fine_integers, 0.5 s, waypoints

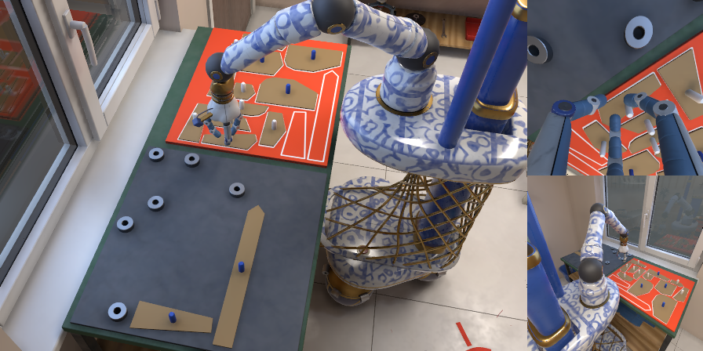R 543 176 79, 0 0 -100, 40 -91 0, 30, tips 0 -23 146, 20 11 146, -20 11 147. Base. Camera 229 1202 1233, 12 -61 -78, -98 -20 0
54305,17594,7858,30722,6489,-53,2955,0,-2252,14629,2003,1132,14618,-1975,1139,14661,0,0,0

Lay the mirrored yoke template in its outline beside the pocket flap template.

54305,17662,7835,30712,6488,-60,2974,0,-2261,14628,2046,1176,14619,-2059,1161,14665,1,8891,18
